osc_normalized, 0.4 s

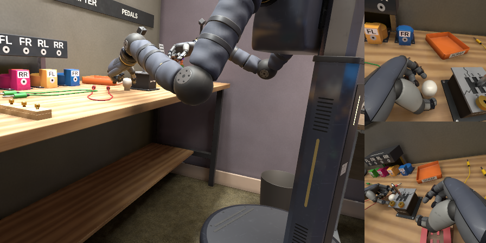R 563 41 893, -33 75 -57, 91 41 0, 17, tips 15 25 125, 15 69 125, 6 44 74, -10 40 66, -21 39 60. L 540 303 794, 39 -60 -70, -84 -54 0, 31, tips 15 -15 124, 15 -78 126, 6 -44 74, -10 -41 65, -22 -39 59. Base. Camera -369 846 882, 71 -67 -22, -67 -74 7

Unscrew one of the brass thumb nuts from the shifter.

[0.000, 0.000, 0.000, 0.000, 0.000, 0.000, 0.66, 0.000, 0.000, 0.000, 0.000, 0.000, 0.000, 0.000, 0.000, 0.000, 0.000, 0.000, 0.000, 0.000, 0.000, 0.000, -0.028, -0.044, 0.361, 0.053, 0.023, -0.040, 0.35, 0.000, 0.000, 0.000, 0.000, 0.000, 0.000, 0.000, 0.000, 0.000, 0.000, 0.001, 0.006, 0.000, 0.000, 0.000, 0.000, 0.000, 0.000]
